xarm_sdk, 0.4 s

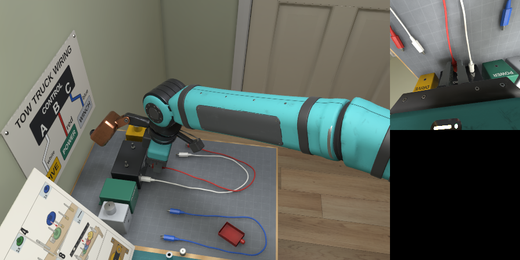R 553 -561 38, 16 -7 -99, 39 92 0, 11. Camera 601 22 780, -17 -67 -73, -97 24 0
arm.set_servo_cartesian([552.8, -560.7, 38.0, 180.0, 9.7, 156.8])
arm.set_gripper_position(88)

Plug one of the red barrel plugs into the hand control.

arm.set_servo_cartesian([556.1, -560.5, 31.0, 179.9, 9.8, 156.8])
arm.set_gripper_position(3)
